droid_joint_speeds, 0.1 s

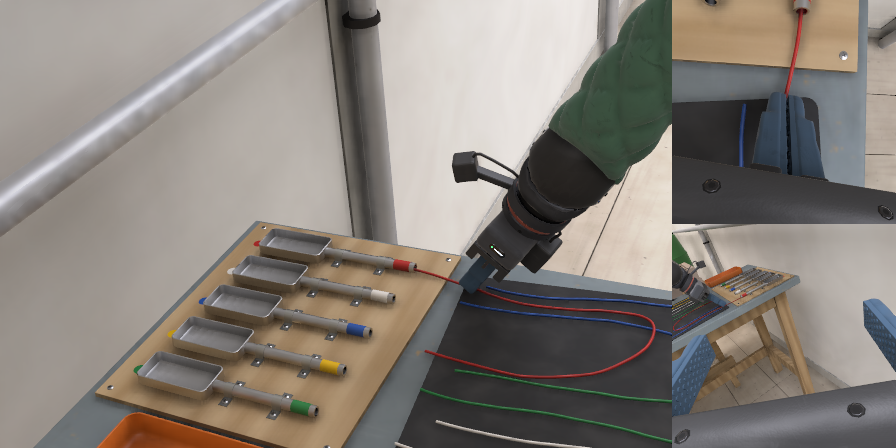R joints 91 70 -97 138 -18 -2 -74, 595 -95 1055, 39 92 -7, 92 -39 -5, 110. L joints -10 127 -32 126 32 -12 -89, 573 619 841, 56 1 -83, 3 -100 0, 0. Torso joints 564. Camera 127 1371 1461, 55 -65 -52, -80 -59 -11

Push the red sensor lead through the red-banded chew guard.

[0.00, 0.00, 0.00, 0.00, 0.00, 0.00, 0.00, 0.00, -0.24, 0.07, 0.26, -0.11, 0.16, -0.07, 0.13, 1.00, 0.000]
